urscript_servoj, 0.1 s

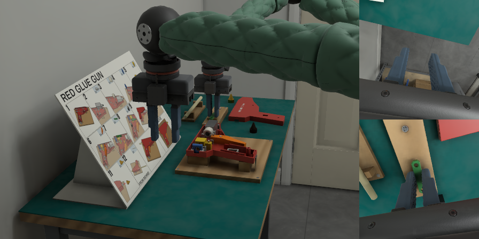R joints 119 42 -120 112 -74 74 -19, 719 -171 40, 0 0 -100, -99 16 0, 11. L joints 135 57 -126 98 -67 90 117, 757 429 212, 0 0 -100, -99 13 0, 32. Torso joints 447. Base. Camera 574 1326 594, 16 -92 -36, -99 -16 -3
servoj([2.0751, 0.7288, -2.0969, 1.9477, -1.2855, 1.2847, -0.3312]) # right
rq_move(230) # right
servoj([2.3552, 0.9900, -2.1941, 1.7130, -1.1736, 1.5755, 2.0337]) # left
rq_move(181) # left
set_torso([0.447])
set_base([0.000, 0.000, 0.0000])

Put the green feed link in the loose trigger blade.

servoj([2.0944, 0.7275, -2.0759, 1.9441, -1.2606, 1.3131, -0.3326]) # right
rq_move(255) # right
set_base([0.000, 0.000, -0.0003])
